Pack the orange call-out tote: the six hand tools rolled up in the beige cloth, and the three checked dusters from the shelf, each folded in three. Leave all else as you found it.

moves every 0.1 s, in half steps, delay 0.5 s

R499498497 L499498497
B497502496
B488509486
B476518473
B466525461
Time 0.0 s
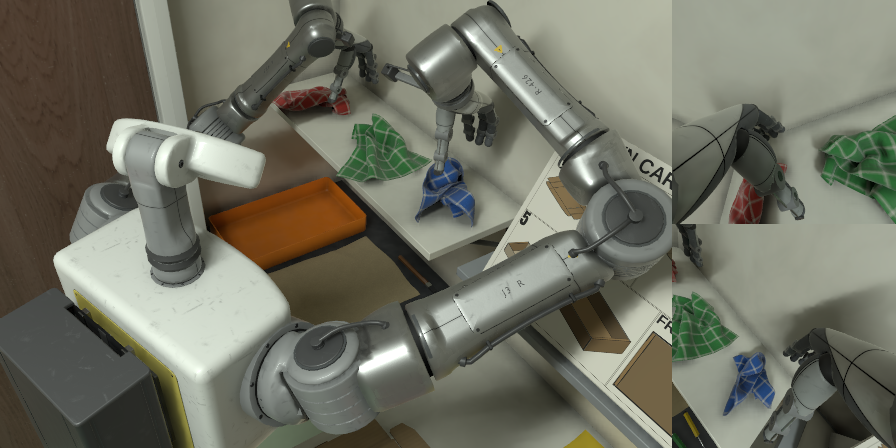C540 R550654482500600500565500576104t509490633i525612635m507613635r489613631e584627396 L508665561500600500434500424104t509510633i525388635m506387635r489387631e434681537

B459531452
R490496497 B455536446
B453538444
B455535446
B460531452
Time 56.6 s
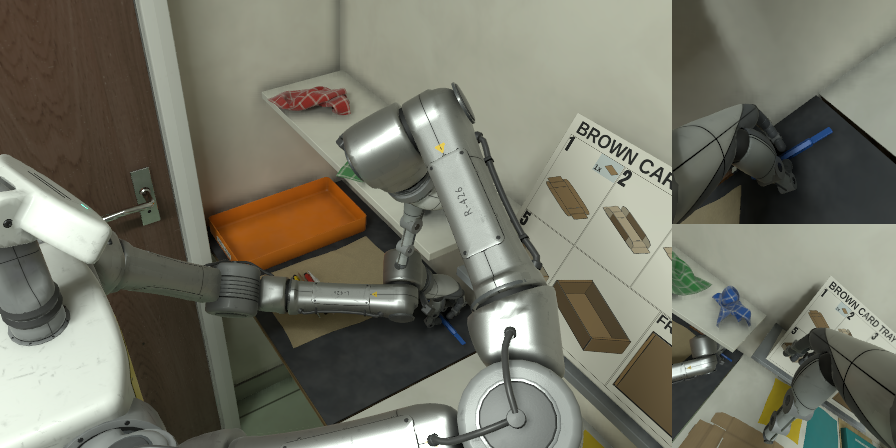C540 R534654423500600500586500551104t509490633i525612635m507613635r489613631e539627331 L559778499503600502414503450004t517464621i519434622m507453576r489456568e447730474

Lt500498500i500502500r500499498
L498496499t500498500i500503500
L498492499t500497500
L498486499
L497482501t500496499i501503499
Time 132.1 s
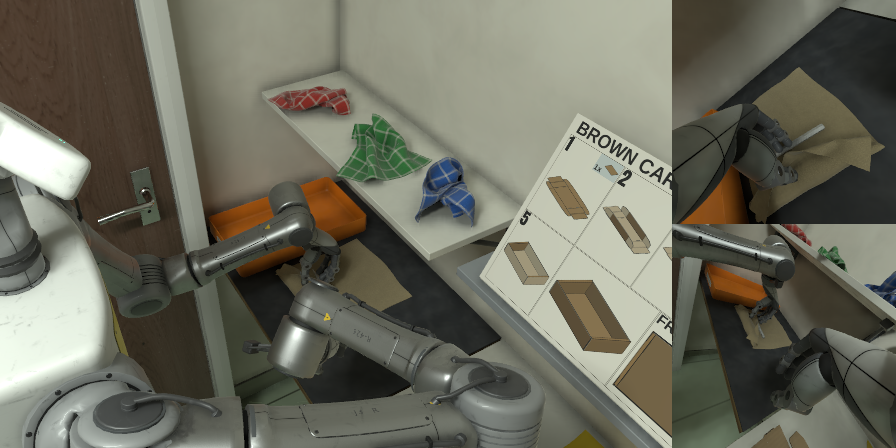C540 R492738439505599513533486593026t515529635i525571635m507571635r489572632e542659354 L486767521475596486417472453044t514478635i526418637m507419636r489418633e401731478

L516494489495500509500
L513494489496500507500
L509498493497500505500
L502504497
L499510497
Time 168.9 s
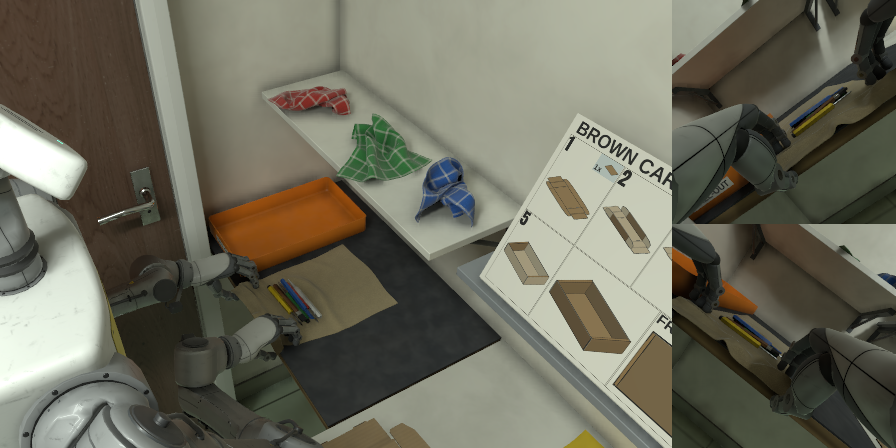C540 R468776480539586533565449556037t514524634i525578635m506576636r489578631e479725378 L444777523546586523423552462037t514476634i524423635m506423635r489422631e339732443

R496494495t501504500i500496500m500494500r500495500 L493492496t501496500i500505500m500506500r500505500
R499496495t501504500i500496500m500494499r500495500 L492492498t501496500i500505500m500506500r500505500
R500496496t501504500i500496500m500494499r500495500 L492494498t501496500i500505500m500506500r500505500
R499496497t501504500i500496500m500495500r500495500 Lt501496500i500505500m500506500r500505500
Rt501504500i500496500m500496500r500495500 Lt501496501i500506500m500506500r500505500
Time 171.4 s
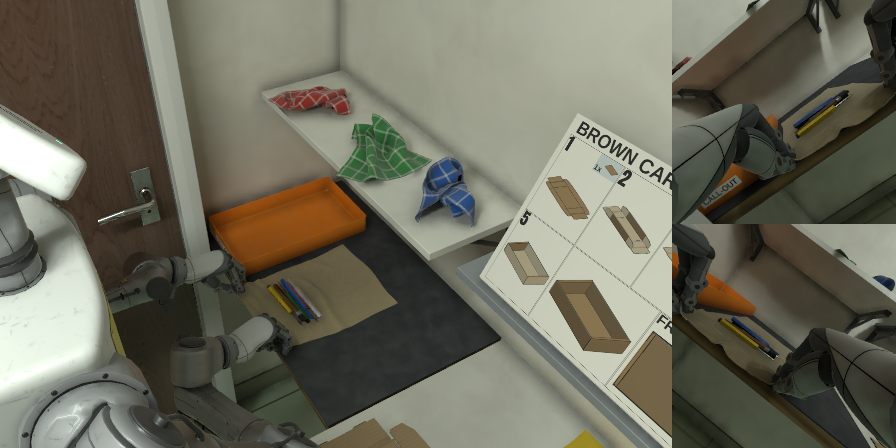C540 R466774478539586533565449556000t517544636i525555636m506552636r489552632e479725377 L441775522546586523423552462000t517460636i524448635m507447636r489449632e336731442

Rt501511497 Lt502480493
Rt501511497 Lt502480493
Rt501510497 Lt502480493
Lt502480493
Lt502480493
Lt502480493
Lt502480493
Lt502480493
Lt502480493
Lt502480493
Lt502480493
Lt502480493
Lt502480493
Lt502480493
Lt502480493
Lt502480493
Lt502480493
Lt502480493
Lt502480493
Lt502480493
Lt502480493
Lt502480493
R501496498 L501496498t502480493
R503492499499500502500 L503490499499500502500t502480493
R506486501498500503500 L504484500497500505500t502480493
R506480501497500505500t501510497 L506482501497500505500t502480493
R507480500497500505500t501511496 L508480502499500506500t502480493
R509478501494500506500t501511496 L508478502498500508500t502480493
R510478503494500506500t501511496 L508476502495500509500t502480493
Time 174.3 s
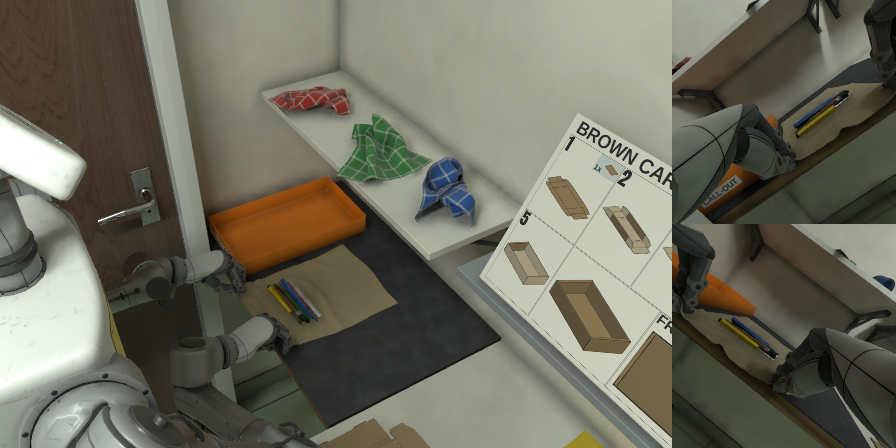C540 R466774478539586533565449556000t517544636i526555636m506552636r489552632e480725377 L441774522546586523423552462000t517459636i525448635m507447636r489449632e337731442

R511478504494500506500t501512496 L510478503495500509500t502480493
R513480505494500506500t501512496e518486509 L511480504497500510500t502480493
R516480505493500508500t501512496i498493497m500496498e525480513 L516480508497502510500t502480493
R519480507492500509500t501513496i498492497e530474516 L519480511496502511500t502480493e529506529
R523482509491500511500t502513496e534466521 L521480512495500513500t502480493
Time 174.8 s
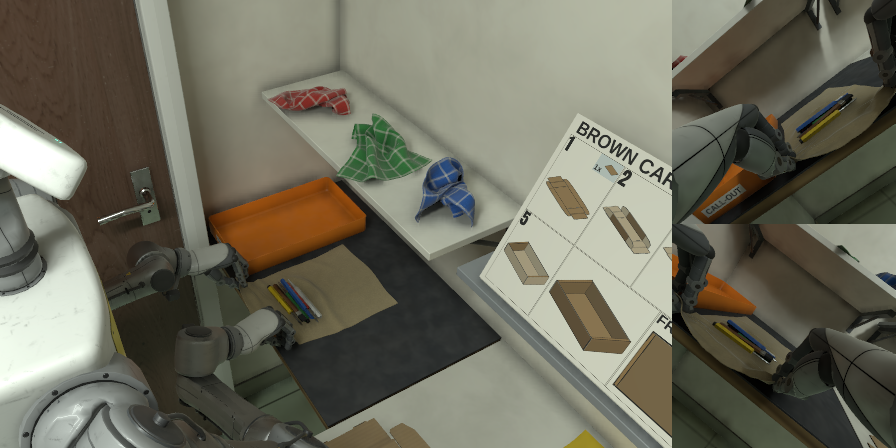C540 R469770479535589529568455558000t517544635i526555636m506552636r489552632e483723377 L443770523541589520420546461000t517459636i525448635m507447636r489449632e341733443

R524482510491500511500t502513496e536462522 L522480511495500513500t502480493
R524482510491500511500t502515495i497491497e533466520 L522482511493502512500t502480493
R521482508492500509500t502515495m500495498e527470516 L519484511493502512500t502480493
R516484508493500508500t502516495e521474515 L514486508497502510500t502480493
R511488504494500506500t502516494i497491496e516478512 L509488505499500506500t502480493
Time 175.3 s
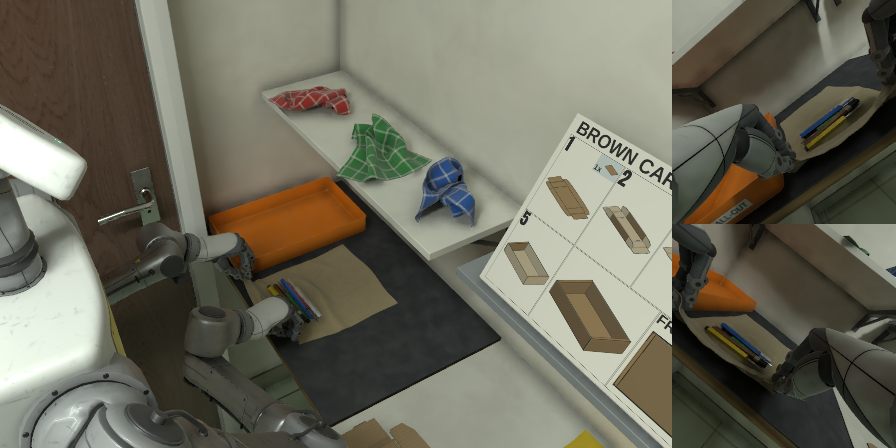C540 R472765481529593524571462560000t517544635i526555636m506552636r489552632e488720379 L446765525534593516417537460000t517459636i525448635m507447636r489449632e345734448

Rt502516494m500495497 L504492500t502480493
Rt502516494i497490496 Lt502480493
R499498497t502517494 Lt502480493
Rt502517494 Lt502480493
Rt502517494 Lt502480493
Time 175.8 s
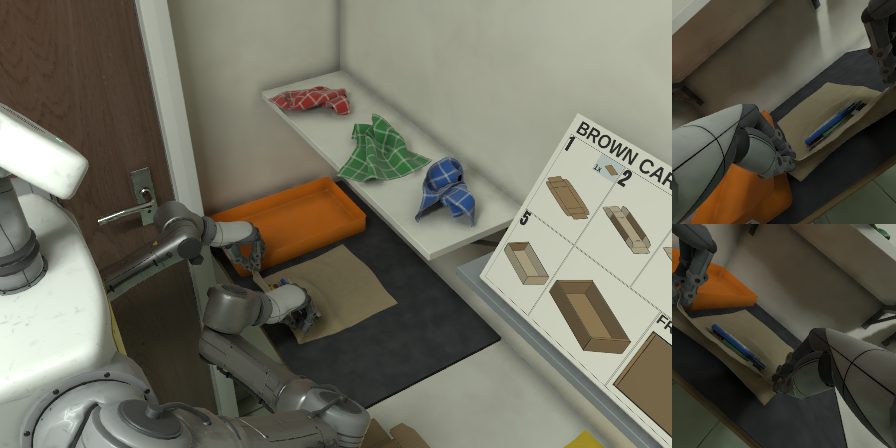C540 R478762483520597517574474562000t517544635i526555636m506552636r489552632e496711384 L451762528523597511413526459000t517459636i525448635m507447636r489449632e352734457

Rt502517494 Lt502480493
Rt502518494i498489496 L502498497t502480493
Rt502518494 Lt502480493
Rt502518494i497489496m499494497 Lt502480493
Rt502518493 L499498497t502480493
Rt502518493 Lt502480493
Rt502518493 Lt502480493
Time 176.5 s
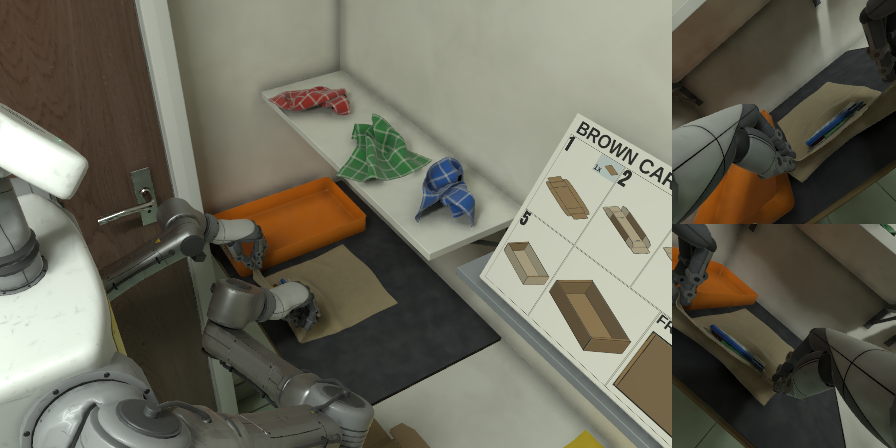C540 R479761484519597515574476563000t517545635i525555636m507552636r489552632e497710385 L452761529522597511412525458000t517459636i525448635m507447636r489449632e353735458

Rt502518494 L499498497t502480493
Rt502518494 Lt502480493
Rt502518494 Lt502480493
Rt502518493 Lt502480493
Rt502518493 Lt502480493
Rt502518493 Lt502480493
Rt502518494 Lt502480493
Rt502518494 Lt502480493
Rt502518494 Lt502480493
Rt502518493 Lt502480493
Rt502518493 Lt502480493
Rt502518493 Lt502480493
Rt502518494 Lt502480493
Rt502518494 Lt502480493
Rt502518493 Lt502480493
Rt502518493 Lt502480493
Rt502518493 Lt502480493
Rt502518494 Lt502480493
Rt502518494 Lt502480493
Rt502518494 Lt502480493
Rt502518493 Lt502480493
Rt502518493 Lt502480493
Rt502518493 Lt502480493
Rt502518494 Lt502480493
Rt502518494 Lt502480493
Rt502518493 Lt502480493
Rt502518493 Lt502480493
Rt502518493 Lt502480493
Rt502518494 Lt502480493
Rt502518494 Lt502480493
Rt502518494 Lt502480493
Rt502518493 Lt502480493
Rt502518493 Lt502480493
Rt502517493 Lt502480493
Rt502518494 Lt502480493
Rt502518494 Lt502480493
Rt502518494 Lt502480493
Rt502518493 Lt502480493
Rt502518493 Lt502480493
Rt502518493 Lt502480493
Rt502518494 Lt502480493
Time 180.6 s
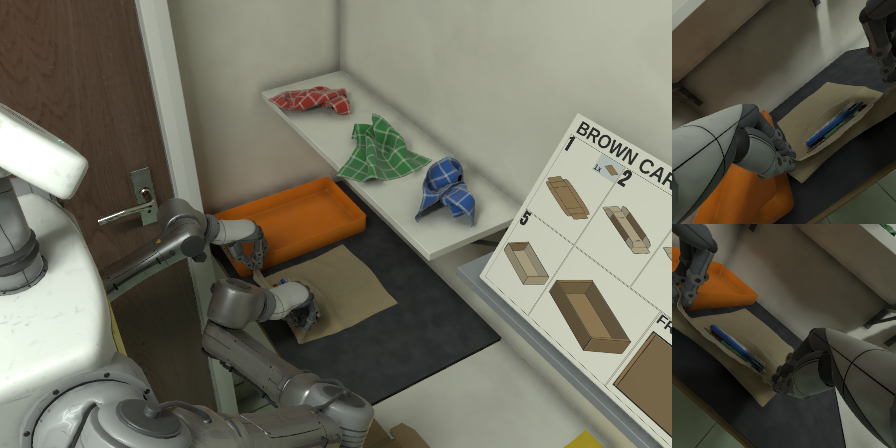C540 R479761484519597515574476563000t518545635i526554636m507553636r489552632e497710385 L452761528522597511412525458000t517459636i525448635m507447636r489449632e353735458

Rt502518494 Lt502480493
Rt502518493 Lt502480493
Rt502518493 Lt502480493
Rt502518493 Lt502480493
Rt502518494 Lt502480493
Rt502518494 Lt502480493
Rt502518493 Lt502480493
Rt502518493 Lt502480493
Rt502518493 Lt502480493
Rt502518494 Lt502480493
Rt502518494 Lt502480493
Rt502518493 Lt502480493
Rt502518493 L501498498t502480493
R508498502498500503500t502518493e507490504 L508498502498500503500t502480493
R517498506496500507500t502518494e514480511 L515500507496500507500t502480493
R526500511493500508500t502518494e521468515 L523500512496500511500t502480493
R530500513492500509500t502518494e519470516 L527500516495500513500t502480493
R533500515491500511500t502518493e513478513 L529498517495500513500t502480493
R531500514490500513500t502518493e510482511 L527498516495500513500t502480493
R530500513491500511500t502518493 L525498513495500513500t502480493
R526500511492500509500t502518494 L523500512496500511500t502480493
R523504509493500508500t502518494 L520502510497500510500t502480493
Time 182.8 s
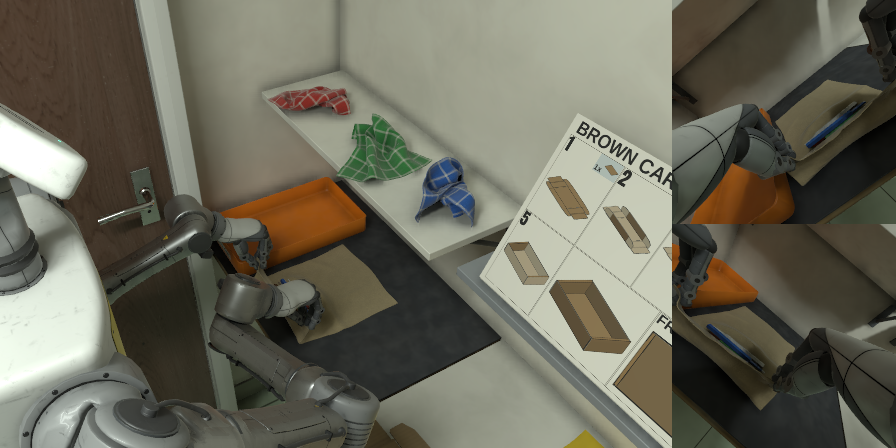C540 R482762485515598512575480564000t518545635i526554636m507553636r489552632e500706386 L455762530518598508411519458000t517459636i525448635m507447636r489449632e357735462

R518506509496500507500t502518494 L516506508497500510500t502480493
R516508508496500507500t502518493e500486512 L515508507496500507500t502480493
R517510506494500506500t502517493e502480515 L515510507496500507500t502480493
R516512508494500506500t502517493e501480517 L515512507498500508500t502480493
R515516507496500507500t502518494e500482516 L513516505498500508500t502480493
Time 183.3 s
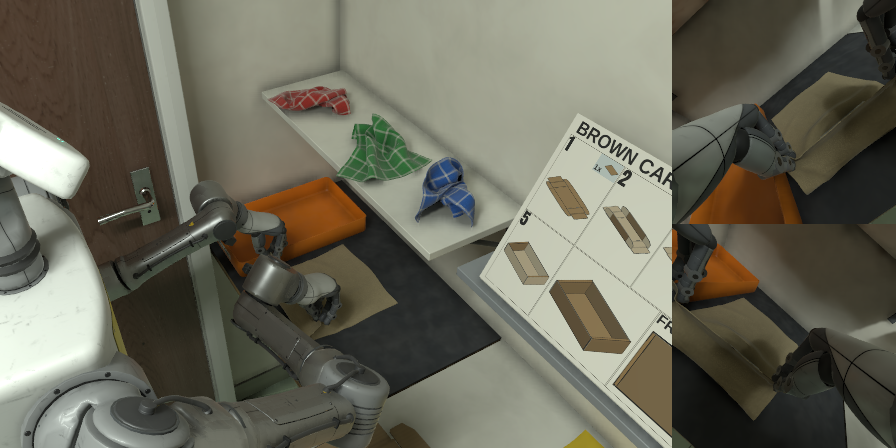C540 R489763489505600504576494565000t518545635i526554636m507553636r489552632e502701389 L462763534506600503410506457000t517459636i525448635m507447636r489449632e368733472

R515514507497500505500t502518494e497482517 L511516504498500508500t502485495i499506497m500505497
R511514504497500505500t502518494e495484516 L511514504499500506500t501488496i499504498m500504498
R510514503497500505500t502518493e495486516 L509514505497500505500
R512512503497500505500t502518493e495488516 L507514504498500503500t502488497
R511510502496500502500t502518493e493488515 L508510502498500503500
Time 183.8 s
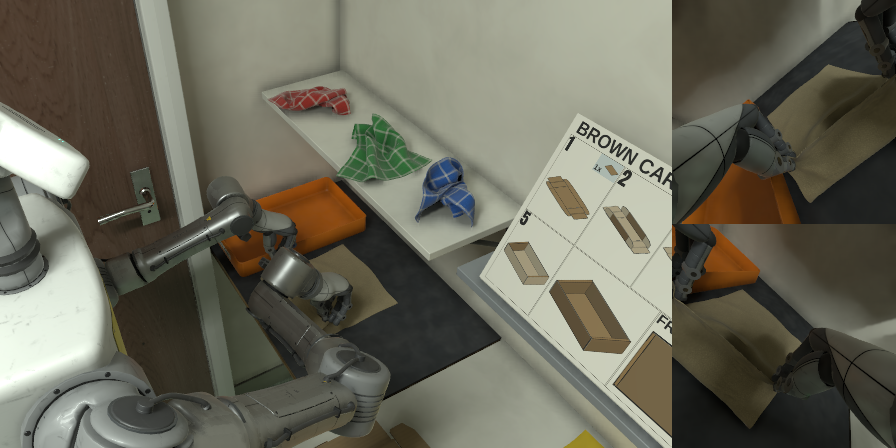C540 R495767492498600498576503565000t518545635i526554636m507552636r489552632e503696393 L466767537497600499410497457000t517459636i525448635m507447636r489449632e376732478

R506506501t502518494e493488515 L506506501
R503502499499500502500t502518494e497492510 L503502499
Rt502518494e497496505 L499500497502500501500t502488496
Rt502517493 Lt502488496
Rt502517493 Lt502488496
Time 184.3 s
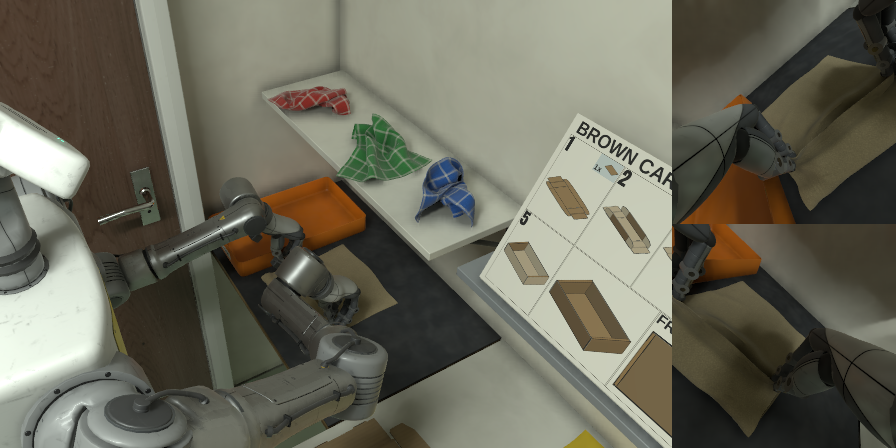C540 R497771493493600494576509564000t518545635i526554636m507552636r489552632e503693395 L469771539492600496410491457000t517460636i525448635m507447636r489449631e380731480

Rt502517493 Lt502488497
Rt502518494
Rt502518494 Lt502487497
Rt502518494 Lt502487496
Rt502518493 Lt502488496
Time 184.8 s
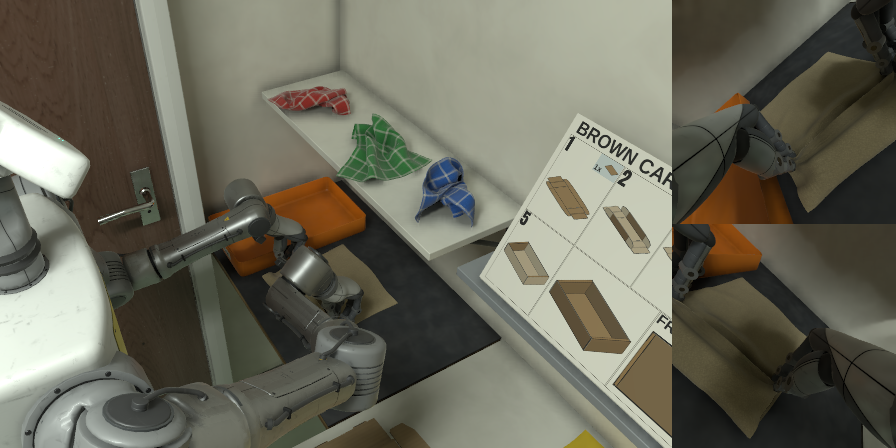C540 R498772494492599493576510564000t518545635i526554636m507552636r489552632e502691397 L469772539491599496410490457000t517460636i525448635m507447636r489449632e381730480

Rt502518493 Lt502488496
Rt502518493
Rt502518494 Lt502487497
Rt502518494 Lt502487497
Rt502518494 Lt502487497
Rt502518493 Lt502488496
Rt502517493 Lt502488496
Rt502517493 Lt502488496
Rt502518494
Rt502518494 Lt502487497
Rt502518494 Lt502487497
Rt502518493 Lt502487496
Rt502518493 Lt502487496
Rt502518493 Lt502488496
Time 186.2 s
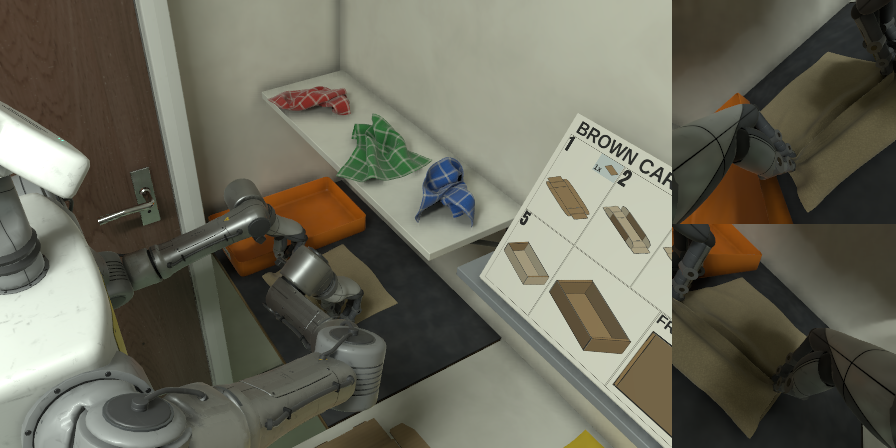C540 R498772494492599493576510564000t518545635i526554636m507552636r489552632e502691397 L469772539491599496410490457000t517460636i525448635m507447636r489449632e381731480

Rt502518494 Lt502487496
Rt502518494 Lt502487496
Rt502518494 Lt502487496
Rt502518493 Lt502487496
Rt502517493 Lt502487496
Rt502517493 Lt502487496
Rt502518494 Lt502487496
Rt502518494 Lt502487496
Rt502518494 Lt502487496
Rt502518493 Lt502487497
Rt502518493 Lt502487497
Rt502518493 Lt502487496
Rt502518494 Lt502487496
Rt502518494 Lt502488496
Rt502518494 Lt502487496
Rt502517493 Lt502487496
Rt502517493 Lt502487496
Rt502517493 Lt502487496
Rt502518494 Lt502487496
Rt502518494 Lt502487496
Rt502518494 Lt502487496
Rt502518493 Lt502487496
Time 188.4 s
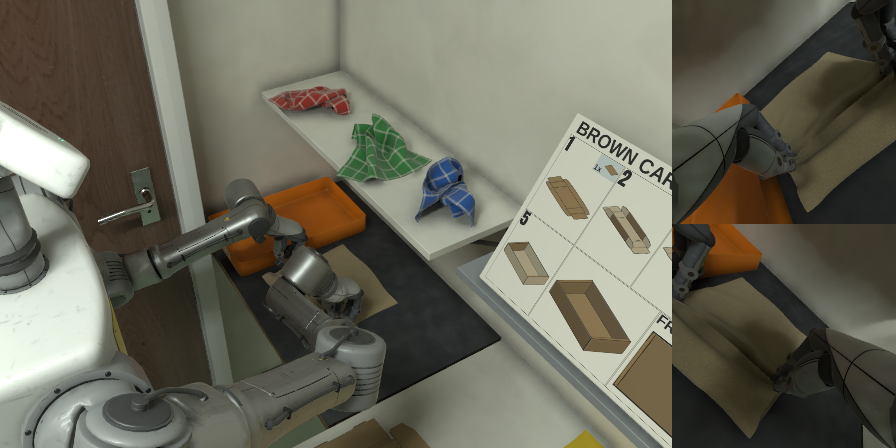C540 R498772494492599493576510564000t518545635i526555636m507552636r489552632e502691397 L469772539491599496410490457000t517460636i525448635m507447636r489449632e381731480

Rt502518493 Lt502487496
Rt502518494 Lt502487496
Rt502518494 Lt502487496
Rt502518494 Lt502487496
Rt502517493 Lt502487496
Rt502517493 Lt502487496
Rt502517493 Lt502487496
Rt502518494 Lt502487496
Rt502518494 Lt502487496
Rt502518494 Lt502487496
Rt502518493 Lt502487496
Rt502518493 Lt502487496
Rt502518494 Lt502487496
Rt502518494 Lt502487496
Rt502518494 Lt502487496
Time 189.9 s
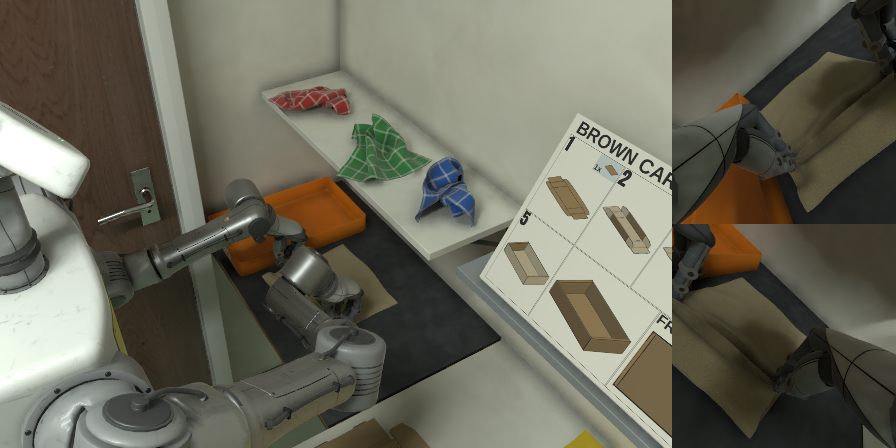C540 R498772494492599493576510564000t518545635i526554636m507552636r489552632e502691397 L469772539491599496410490457000t517460636i525448635m507447636r489449632e381731480

Rt502517493 Lt502487496
Rt502517493 Lt502487496
Rt502517493 Lt502487496
Rt502518494
Rt502518494
Rt502518494
Rt502518493
Rt502518493
Rt502518494
Rt502518494
Rt502518494
Rt502517493
Rt502517493
Rt502517493
Rt502518494
Rt502518494
Rt502518494
Rt502518493
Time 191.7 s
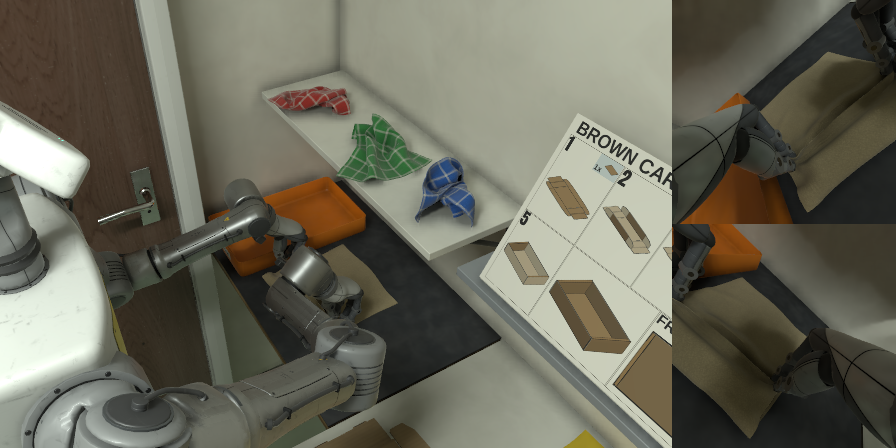C540 R498772494492599493576510564000t518545635i526554636m507552636r489552632e502691397 L469772539491599496410490457000t517460636i525448635m507447636r489449632e381731480

Rt502518493
Rt502518494
Rt502518494
Rt502518494
Rt502517493
Rt502517493
Rt502517493
Rt502518494
Rt502518494
Rt502518494
Rt502516494i497491496m499496497r500501500 Lt501489497i499503499m499503498r500498500
R501498498t500504497i499501499m500505499r500509501e498494508 L503498499t500497498i501491502m500494499r500491501
R504500500t498488499i499509500m500518500r500517501e498488511 L504498500t498509499i501482502m500482500r500483501
R506500501t497482499i500517500m500520500r500520500e497486512 L506498501t498515499i501478502m500478500r500474502
R505500503t497480499i500522499m500514499e496488511 L506498501t498516500i500482499r500482500
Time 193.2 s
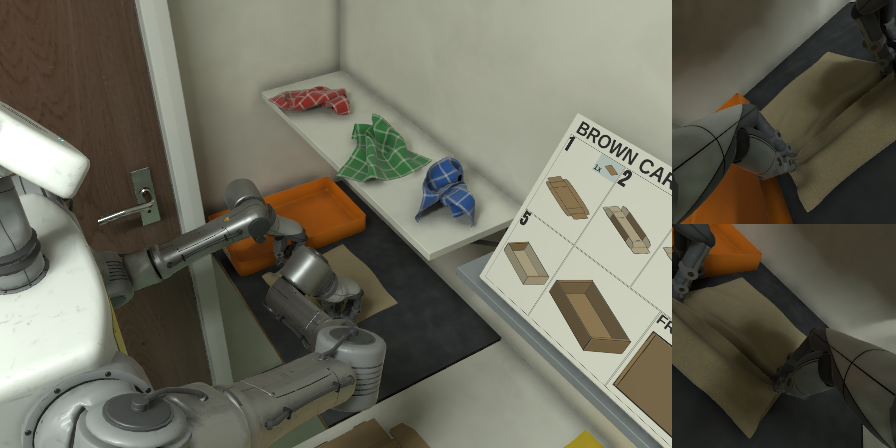C540 R498772494492599493576510564000t518545635i526554636m507552636r489552632e502691397 L469772539491599496410490457000t517460636i525448635m507447636r489449632e381731480

R505498503t498488500i500516500m500510500r500509499 L508498502t499509499r500492498
R508496502t499496500i500507500m500505500r500505500 L508498502i499496499r500499498
R508496502r500503500 L508498502
R510496503501500498500 L508498502
R510496506 L510496503501500498500
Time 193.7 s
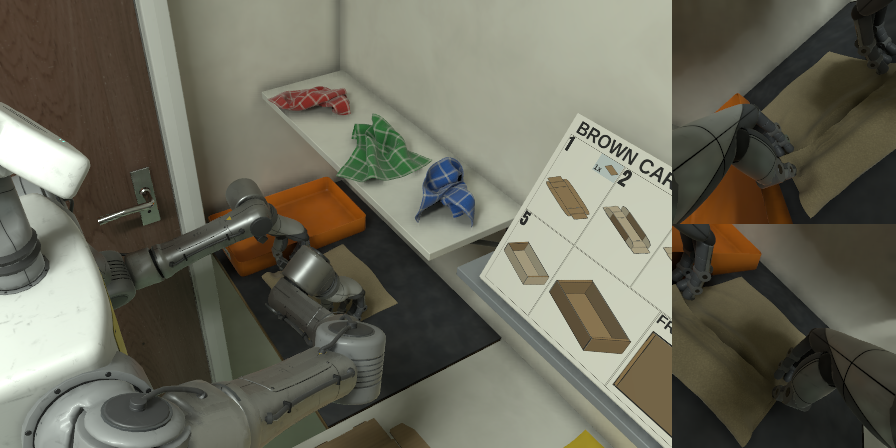C540 R500773495492599493576511564025t515529634i525569636m506571635r489572632e503689399 L471773540491599496410490457029t515472635i525428637m507426636r489424633e383730481

R510496506504498498500 L511494504502500497500
R511496504504498498500 L511494504502500497500
R511496504502498497500 L514494504502500497500
R512494507502498497500 L516494505502500497500
R514492508505498496500 L516492508502500497500
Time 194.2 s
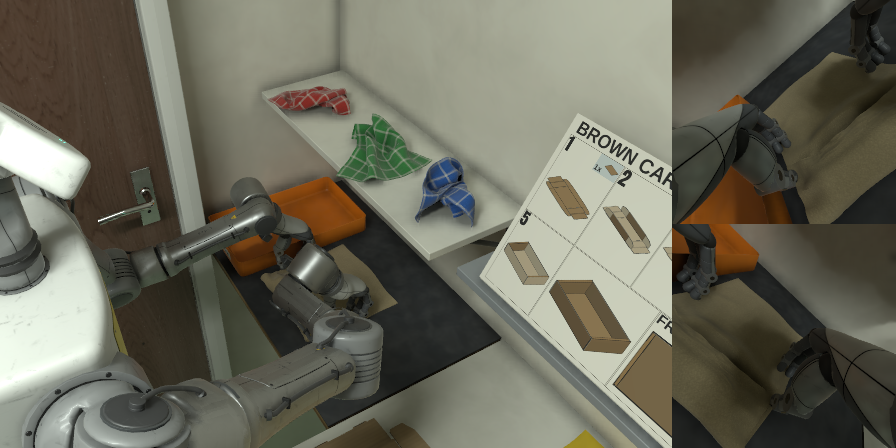C540 R502772497493600493576510565035t514525634i525576636m506576635r489577632e502688400 L473773541491600496410490457035t514475634i524424636m507424636r489423631e385730482

R514490508505498496500 L518490509503500495500
R516488508505498496500 L523488509504500493500
R518486509505498496500 L524486510504498493500
R518484509506498494500 L524484510504498493500
R515484509506498494500 L524484510502498492500
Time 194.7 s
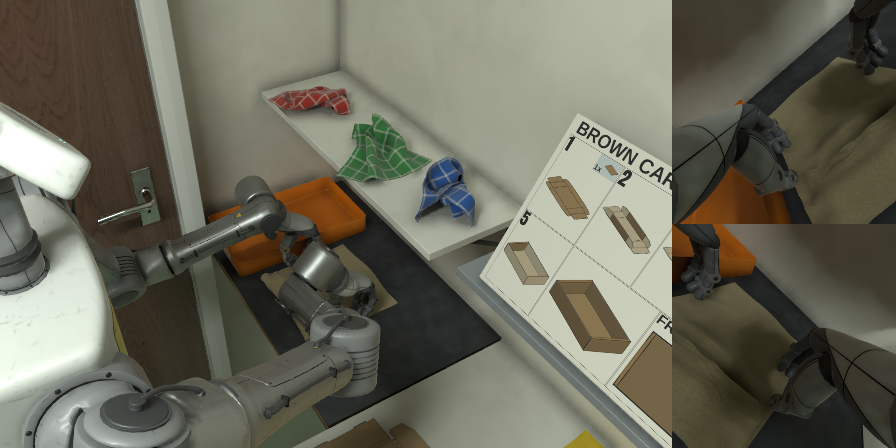C540 R506771499496600496575506566035t514525634i525576636m506576635r489577632e501688400 L477772543494600497410494457035t514475634i524424636m507424636r489423631e388729483

R514486508505498496500 L520486510
R510488506504498498500 L515488507502500497500
R508490502502498497500 L511490504504500498500
hold
L501496498501500498500
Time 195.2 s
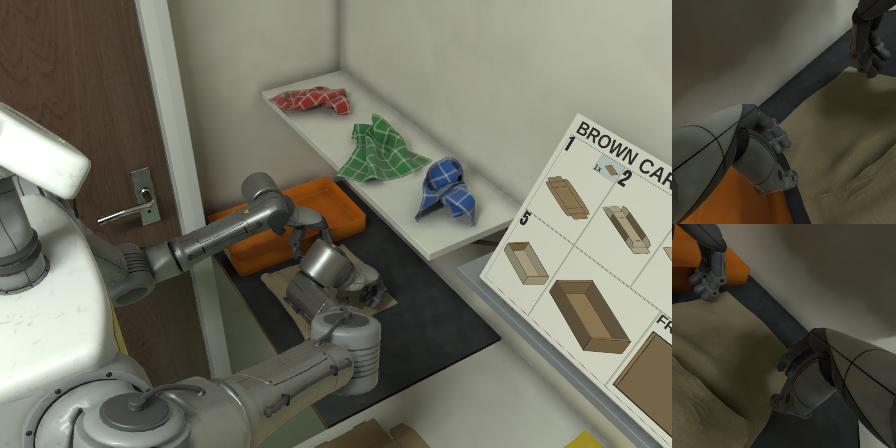C540 R511768503500600500573500568035t514525634i525576636m506576635r489577632e502687401 L484769547500600500410500456035t514475634i524424636m507424636r489423631e392728484

hold
hold
R499498497
hold
hold
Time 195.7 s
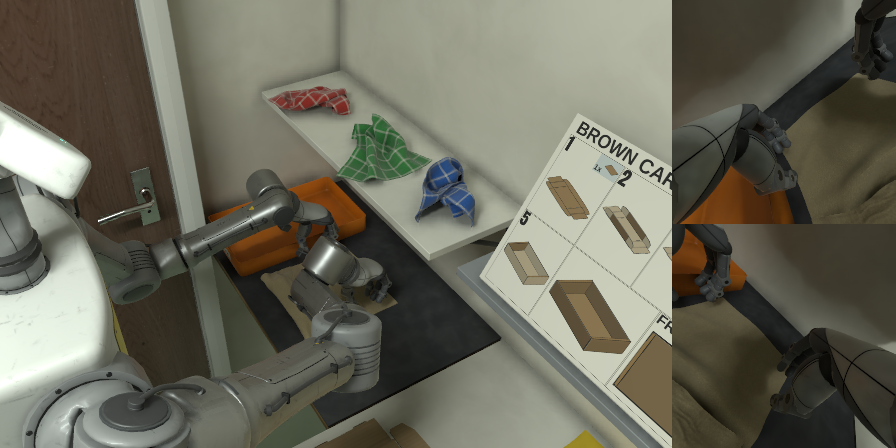C540 R513767504502600501573498569035t514525634i525576636m506576635r489577632e502686401 L487767548502600501410503456035t514475634i524424636m507424636r489423631e394728485

hold
L499494497
R499496497
Re505500503 Le504510505
Re512506503 Le505520508
R500496496e514512499 L498496499e504524509
Re514512499 Le505524510
R498496496e513516501 Le504528512
Re513518501 Le506530513
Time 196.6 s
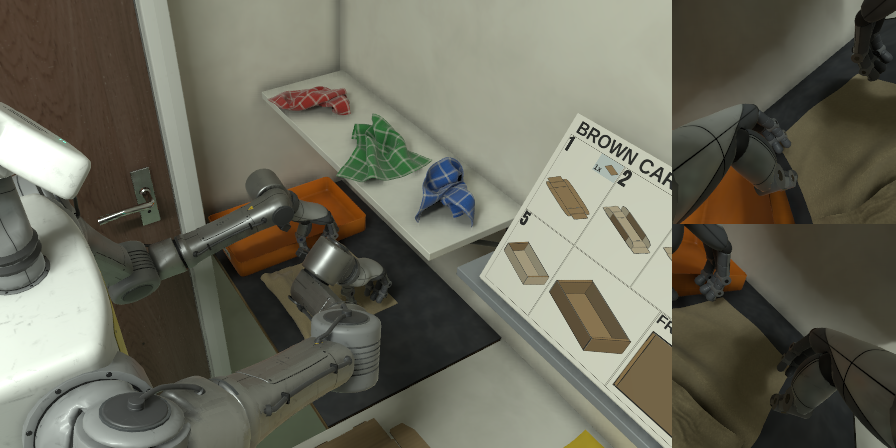C540 R513767504502600501573497569035t514525634i525576636m506576635r489577632e502687401 L487767548502600501410503456035t514475634i524424636m507424636r489423631e394728485

Re513518501 Le506530513
R499498497e511516502 Le506528513
Re508516502 L499498497e506524513
Re505514503 Le507520511
R499498497e502510504 Le507514509
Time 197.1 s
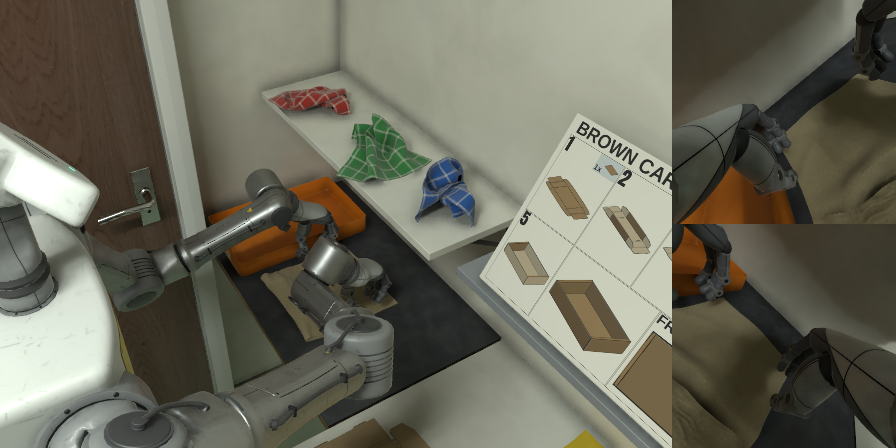C540 R513767504502600502573497569035t514525634i525576636m506576635r489577632e506689401 L487767548503600501410503456035t514475634i524424636m507424636r489423631e394735487

Re500506504
hold
hold
hold
hold
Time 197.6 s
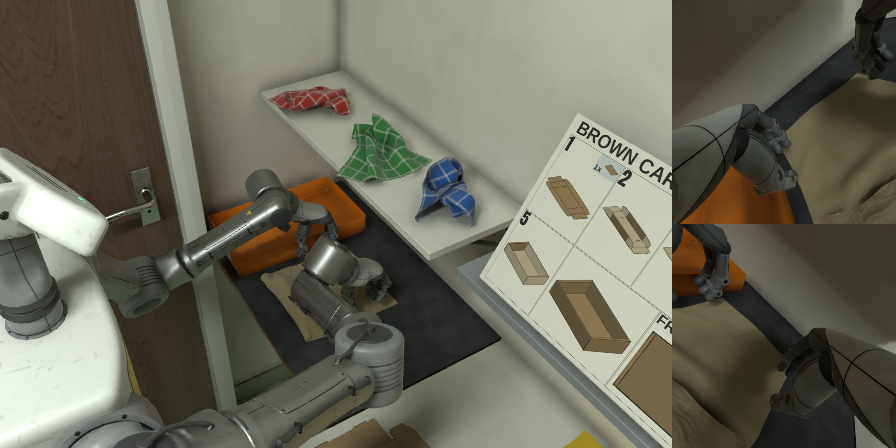C540 R513767504502600501573497569035t514525634i525576636m506576635r489577632e511694400 L487767548503600501410503456035t514475634i524424636m507424636r489423631e394743490

R508502502 L508502502
R516506508502502501500 L516506508
R521508512 L523508512
R524508514e480498518 L527508514500498500500
R527508516501502498500e476488525 L527508516
R528508515e471494525 L527508516
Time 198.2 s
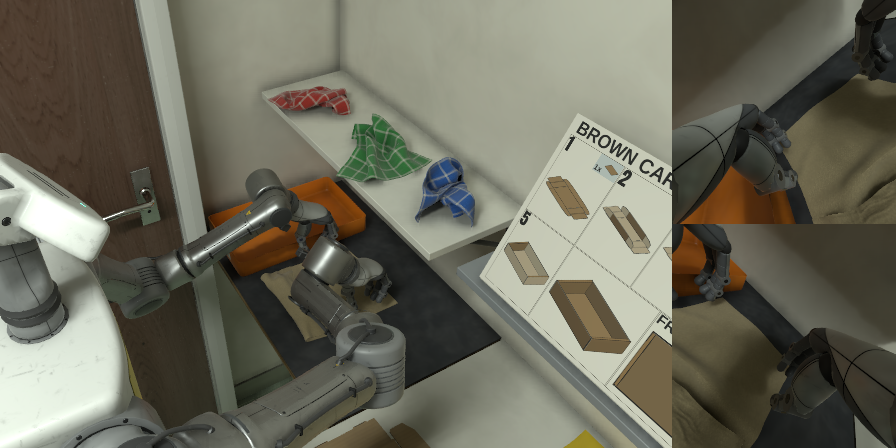C540 R513767504502600501573497569035t514525634i525576636m506576635r489577632e510694400 L487767548502600501410503456035t514475634i524424636m507424636r489423631e395744490

R524508514 L525508513
R522508511 L520508510
R513508505 L513508505
R506508501 L508506502
R501508498 L503506499
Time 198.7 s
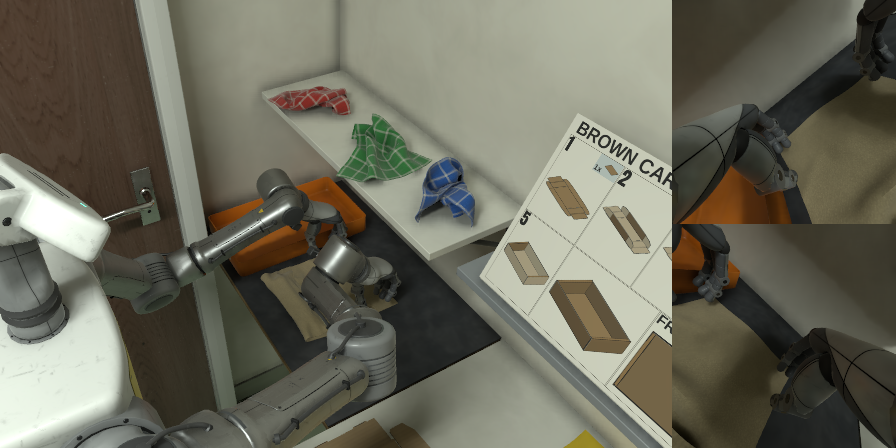C540 R519769508502600502574498568035t514525634i525576636m506576635r489577632e507693404 L493770552502600501411502455035t514475634i524424636m507424636r489423631e401742492

R502506497 L501506498
R502506497 L501506498
R500506496 L501506498
R498504496 L501504498
R499502497 L501502498
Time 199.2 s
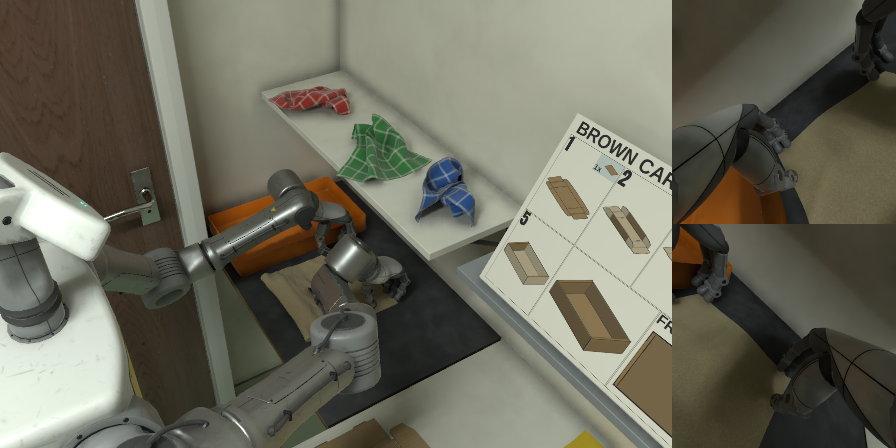C540 R524773511502600502574498567035t514525634i525576636m506576635r489577632e501695407 L498773555502600501411502455035t514475634i524424636m507424636r489423631e406739493

Lt500499501m500499500
hold
hold
hold
R498502496t500502500i500498500m500499500r500498500 L497502498t501496500i500503500m500502500r500502500
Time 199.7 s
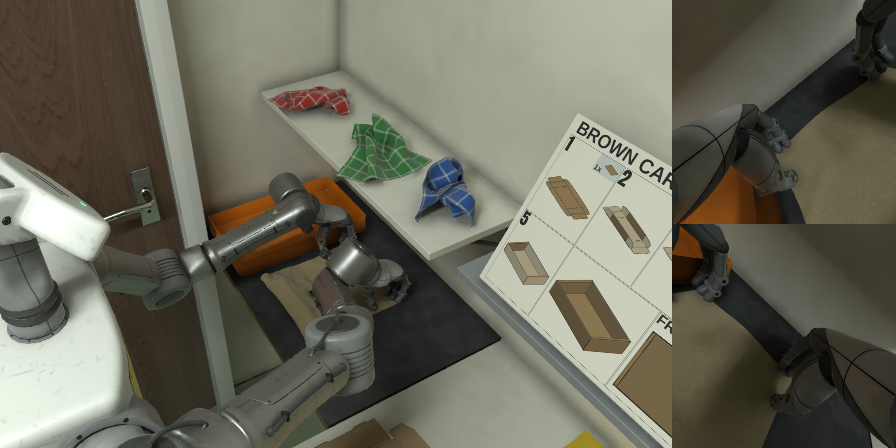C540 R524775512502600502574497567035t514525634i525576636m506576635r489577632e500697407 L499775555502600501411503455035t514476634i524424636m507424636r489423631e406740492

R497502493t501505500i500494500m500495500r500494500 L495502497t501493500i500506500m500506500r500505500
R495502492 L493502496i500506500
R495502492t501505500i500494500m500495500r500494500 L494502494t501493500i500507500m500506500r500505500
R494502494i500494500m500495500r500494500 L496502495t501493500i500506500m500506500r500505500
R494502494t501504500i500494500m500495500r500494500 L496502495t501493500i500507500m500506500r500505500
